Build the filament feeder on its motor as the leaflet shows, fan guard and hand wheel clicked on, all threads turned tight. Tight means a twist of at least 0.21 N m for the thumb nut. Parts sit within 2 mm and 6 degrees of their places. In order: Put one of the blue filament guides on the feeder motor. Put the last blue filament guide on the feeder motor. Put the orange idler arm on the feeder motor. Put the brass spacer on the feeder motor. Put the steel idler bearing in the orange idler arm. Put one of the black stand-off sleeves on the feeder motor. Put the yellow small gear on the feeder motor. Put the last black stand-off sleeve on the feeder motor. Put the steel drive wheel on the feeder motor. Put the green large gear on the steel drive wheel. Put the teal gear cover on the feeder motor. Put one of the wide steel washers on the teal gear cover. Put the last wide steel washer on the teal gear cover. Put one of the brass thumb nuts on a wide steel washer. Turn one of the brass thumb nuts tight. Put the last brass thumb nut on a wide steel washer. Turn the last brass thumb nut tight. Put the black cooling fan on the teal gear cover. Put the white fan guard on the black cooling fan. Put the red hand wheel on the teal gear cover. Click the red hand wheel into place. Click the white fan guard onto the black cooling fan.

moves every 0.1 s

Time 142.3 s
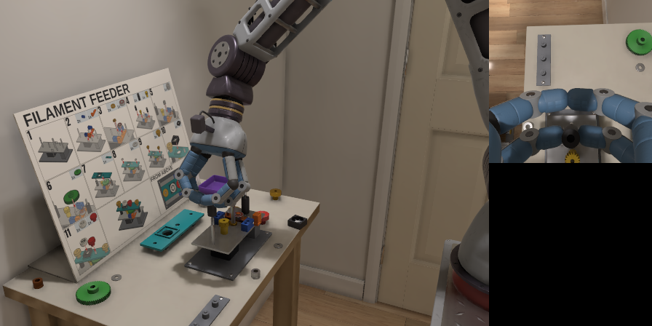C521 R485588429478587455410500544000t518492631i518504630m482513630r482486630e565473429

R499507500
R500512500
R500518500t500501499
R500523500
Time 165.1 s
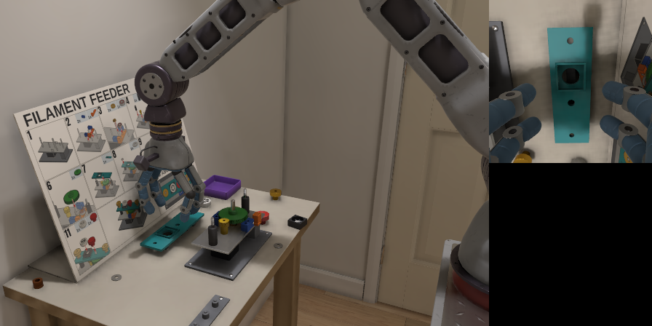C521 R465606463501600500410501544060t518462647i518537647m482537647r482463646e539491436

R500506500t500501500i500499500m500499500r500501500
Rt500502500i500498500m500499500r500501500
Ri500503500m500503500r500497500
R500502500i500502500m500502500r500499500
R500512501
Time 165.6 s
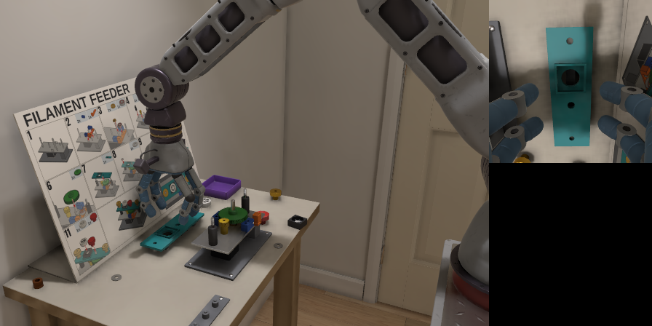C521 R465607463500600500410500544056t518463647i518536646m482536646r482464646e538491436

R501522503
R501524503
R501519501
R500510500
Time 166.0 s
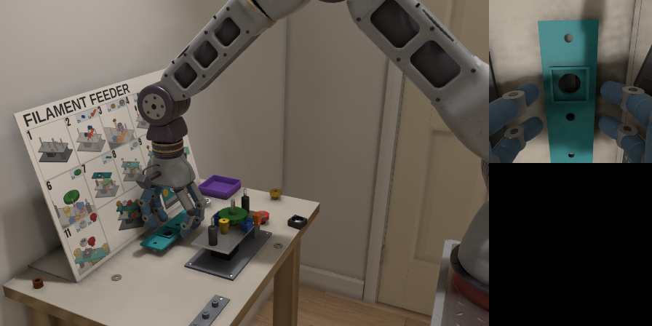C521 R466615464500600500410500544057t518463647i518536646m482536646r482464646e535495438

R500504500
hold
hold
R500500500t500503500i500497500m500497500r500503500
R500501500t500507500i500495500m500495500r500505500
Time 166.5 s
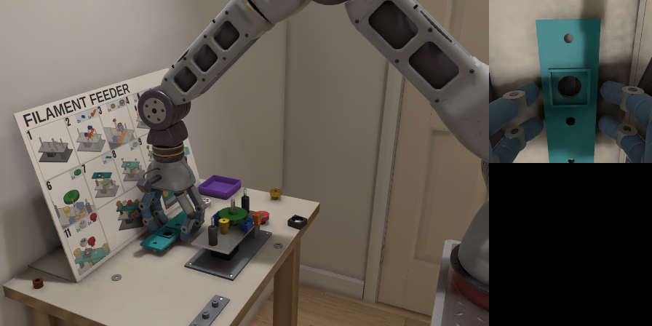C521 R466617464500600500410500544056t518464647i518536646m482536646r482464646e535495438

Rt500505500
Rt500505500i500495500m500495500r500505500
Rt500501500i500499500m500495500r500504500
Rt500504499i500495499m500495499
Rt500510498i500485497m500486497r500514497
Rt500517495i500476493m500477493r500523493
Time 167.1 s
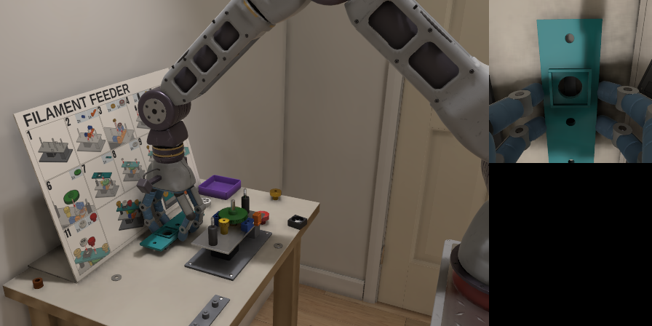C521 R466617464500600500410500544046t518469647i518531646m482531646r482469646e535496438

Rt500518494i500474492m500475492r500525492
hold
Rt500517495
Rr500524493
hold
R500498500
R503490498
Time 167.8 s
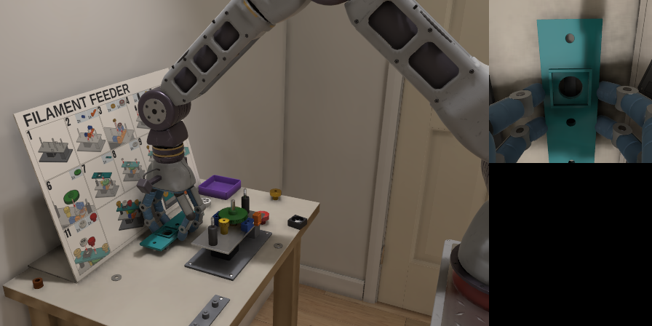C521 R466617464500600500410500544044t518471646i518531646m482530646r482470646e535496438

R508480496
R518470491
R527464486
R532461483
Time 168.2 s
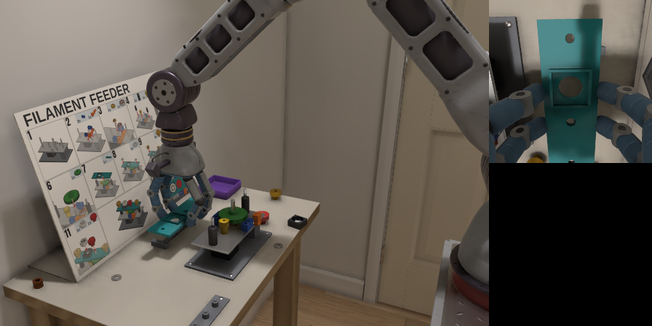C521 R471608461500600500410500544044t518471646i518531646m482530646r482470646e543487434

R532463484500500500500
R526471487
R519480491
R510490495
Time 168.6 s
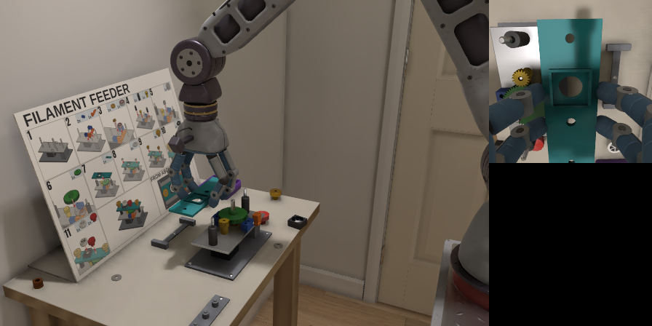C521 R483594454500600500410500544044t518471646i518531646m482530646r482470646e556477429

hold
hold
hold
hold
hold
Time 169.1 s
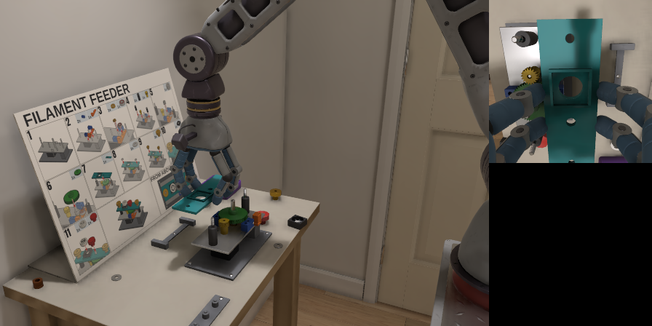C521 R484593454500600500410500544044t518471646i518531646m482530646r482470646e557476429

R507500497
R514501494
R519501491
R520501491
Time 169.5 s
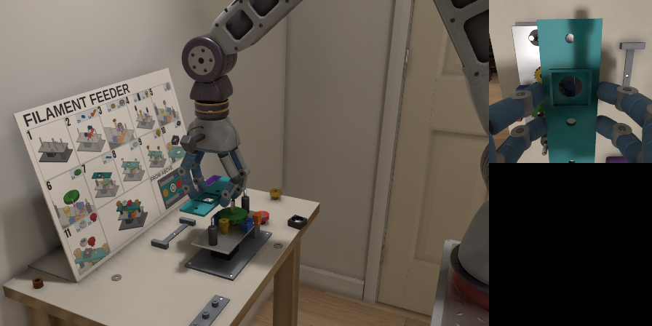C521 R487593452500600500410500544044t518471646i518531646m482530646r482470646e560474427

R519502490
R515502493
R509502496
R503502498
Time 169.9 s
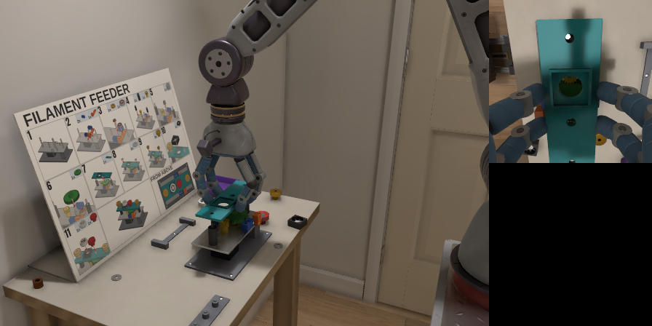C521 R494594449500600500410500544044t518471646i518531646m482531646r482470646e565472426

R500504499
R500508500
R500512501
R500514500
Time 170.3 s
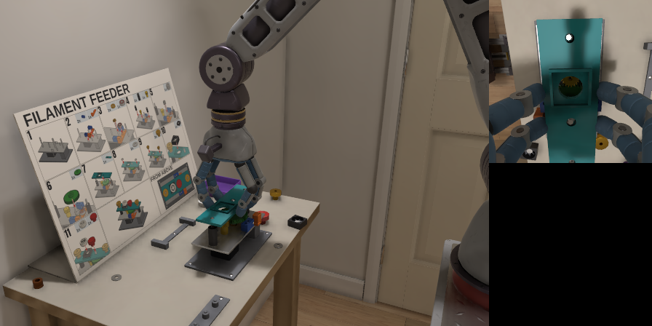C521 R495596449500600500410500544044t518471646i518531646m482531646r482470646e563473426

R500509500
R500504500
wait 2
Rt500508498i500487497m500487497r500512497
Rt500501500i500499500m500499500r500501500
Rt500499500i500501500m500501500r500499500
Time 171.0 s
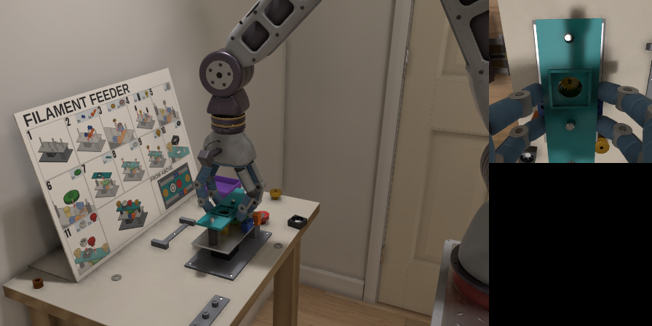C521 R494598449500600500410500544046t518470646i518531646m482531646r482469646e562474426

hold
Rt500499500i500501500m500501500
Rt500499500i500502500m500502500r500499500
Rt500496500i500504500m500504500r500496500
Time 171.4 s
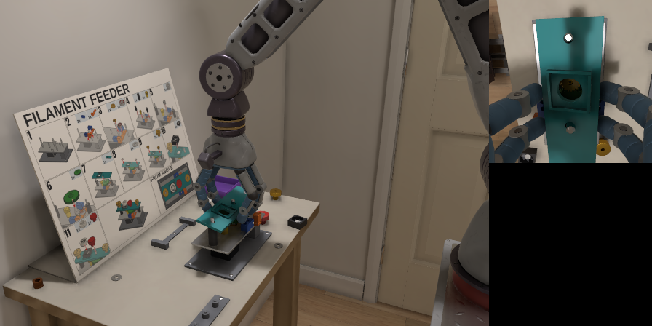C521 R495599449500600500410500544048t518468646i518532646m482532646r482468646e561474427

Rr500495500
Rr500497500
Rt500498500i500502500m500502500
hold
Rr500499501
Rm500501501
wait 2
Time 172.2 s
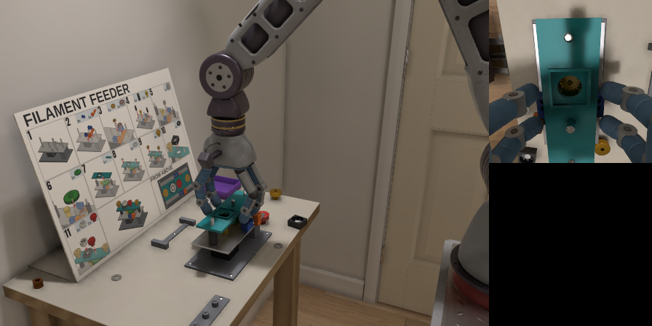C521 R495599449500600500410500544056t518464646i518536646m482536647r482463647e561474427

R500494500
R500487500
R500484500
R500487500
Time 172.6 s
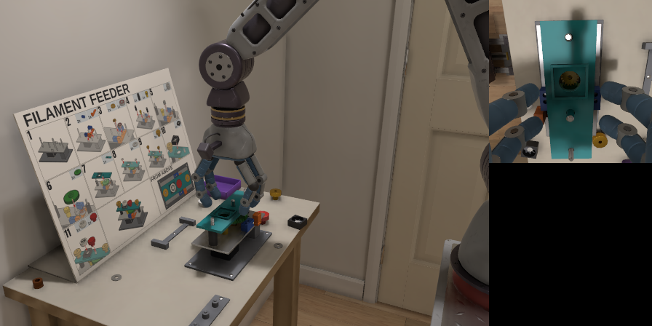C521 R495594449500600500410500544056t518464646i518536646m482536647r482463647e564473426

R501492500
hold
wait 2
Rt500498501i500503501m500502500r500498500
Rt500489503i500512503m500511502r500489502
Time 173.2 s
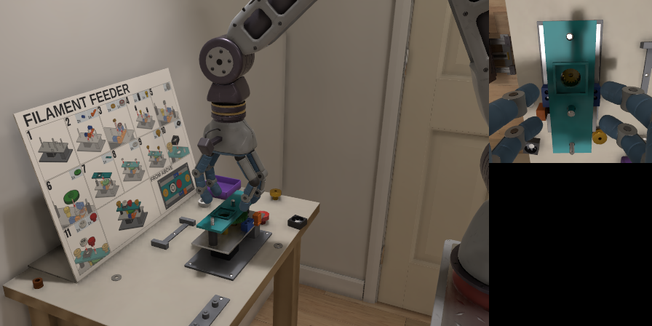C521 R495593449500600500410500544057t518463646i518536646m482537647r482463647e565472425

Rt500477503i500525503m500524502r500476502
Rt500471501i500532500m500532500r500468500
Rt500475498i500527498m500527498r500473498
Rt500484497
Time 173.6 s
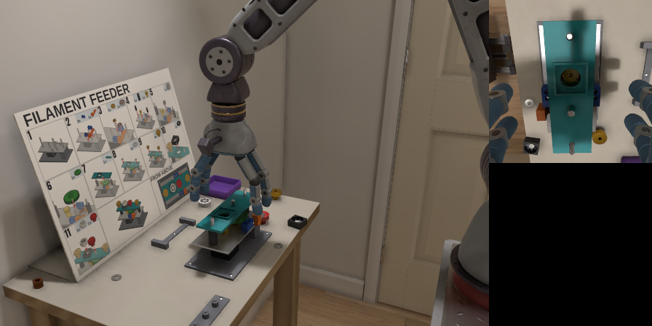C521 R495593449500600500410500544118t518434649i518568648m482567648r482432648e565472425

Ri500506498
hold
hold
hold
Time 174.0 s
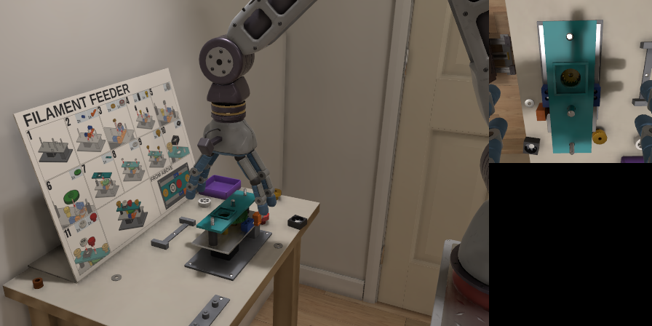C521 R495593449500600500410500544126t518426647i518574647m482573647r482426647e565472425

R507499499500487500500t500506500i500497500m500497500r500503500
R514499498499473501500t500510500i500493500m500494500r500507500
R519499498498466501500t500512500i500490500m500491500r500509500
R520499499498466500500t500510499i500490499m500490499r500510499
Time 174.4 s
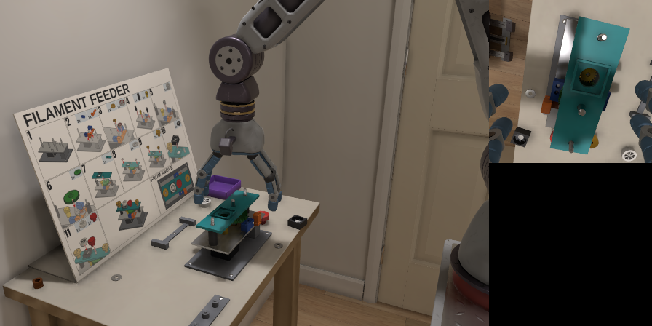C521 R499593448499600499401500515115t518436647i518567647m482567647r482433647e569470425

R521499500499465500500t500507500i500490500m500490499r500510499
R520499500499465500500t500505500i500490500m500490499r500510499
R519499501499465500500t500504500i500489500m500490500r500510500
R519499501499465499500t500505500i500488500m500489500r500511500
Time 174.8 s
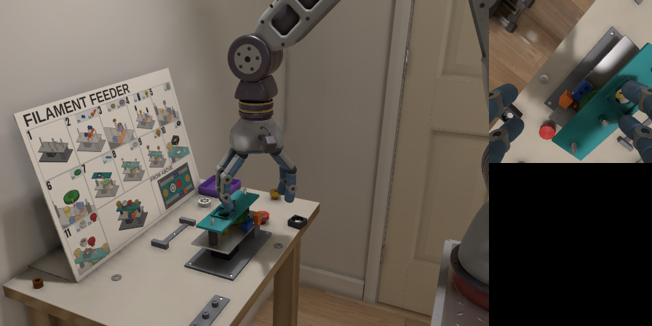C521 R508592448500600497406499467094t518444647i518554647m482555646r482446646e574468424

R520499502499465499500t500506500i500488498m500489499r500511499
R519499503499465499500t500507500i500488493m500488494r500512494
R519501503499465499500t500508500i500489489m500488490r500512490
R518505503499466498500t500508498i500490487m500489487r500511487
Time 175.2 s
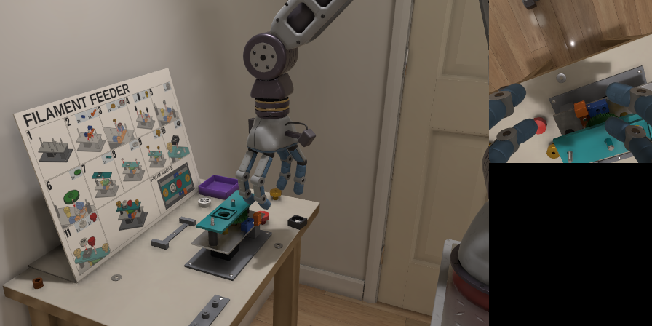C521 R516592449503600497433500426070t518452647i518538640m482539641r482461641e579467424

R516512504499468498500t500508494i500490490m500490489r500510489
R514518504499471499500t500508491i500490495m500490494r500510494
R510523503500479499500t500509488i500490498m500490497r500510497
R506525501500488499500t500510489i500494499m500494499r500506499
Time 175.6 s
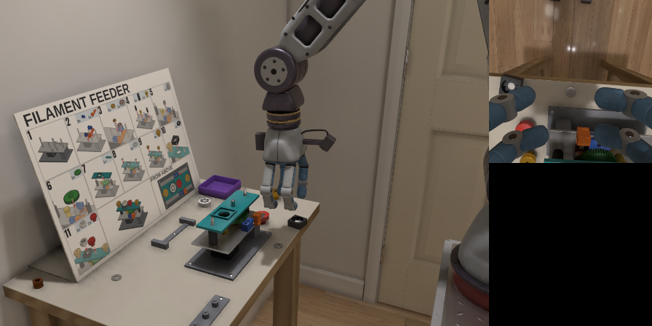C521 R522599450506600497467500405047t518463638i518526631m482527631r482473631e577468425

R502526500500495500500t500510493i500496499m500495499r500505499
R501526500t500508497i500498500r500502500
R500525500t500506499m500498500
R500522500t500505500
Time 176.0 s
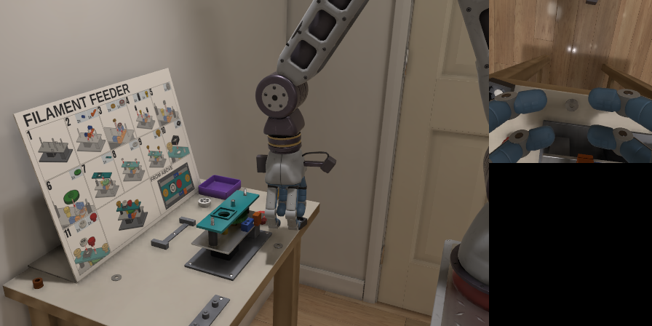C521 R522609450507600498472500404032t518474631i518523631m482522630r482478630e569471429

R500513500t500505499i500498499m500498499r500502499
Rt500507498i500493497m500494497r500507497
Rt500499500i500499500m500499500r500501500
Rt500499501i500502501m500502501r500498501
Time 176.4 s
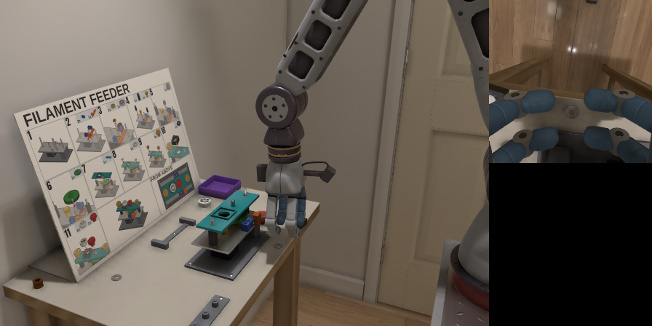C521 R522613450507600498472500404022t518480629i518518629m482519629r482482629e566472430

R500502500
R500512499r500498501
R500522499
R500524499
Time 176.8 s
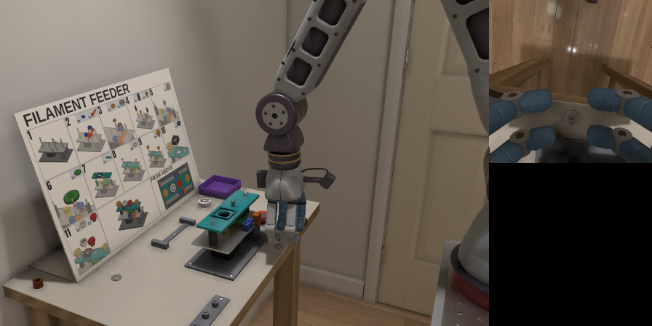C521 R522616450507600498472500404028t518478631i518522631m482522630r482478631e563474431

R500519500
R500511500
hold
hold
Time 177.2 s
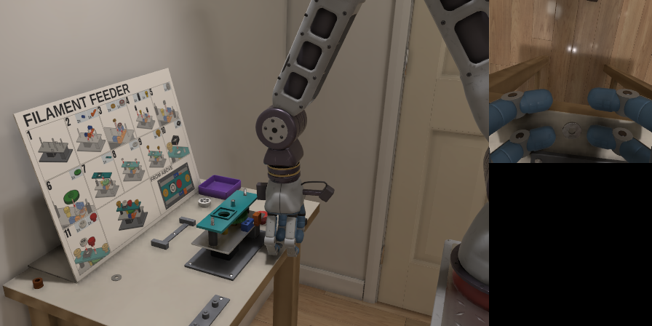C521 R522622450506600498472500404028t518478631i518522631m482522630r482478630e559477433

Rt500503500i500498500m500499501r500501501
R500502499t500506500i500495500m500496501r500504501
hold
Ri500495500m500496501r500504501
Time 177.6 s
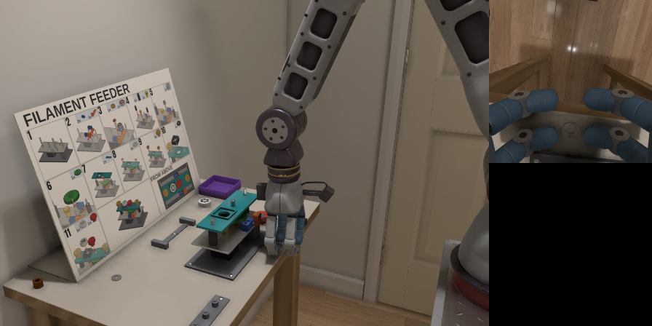C521 R522622450506600498472500404019t518484631i518518631m482519630r482481630e559477433

R501502500t500502500i500495500m500496501r500504501
Rt500502500i500495500m500496501r500504501
Rt500502500i500495500m500496501r500504501
Rt500503500i500495500m500496501r500504501
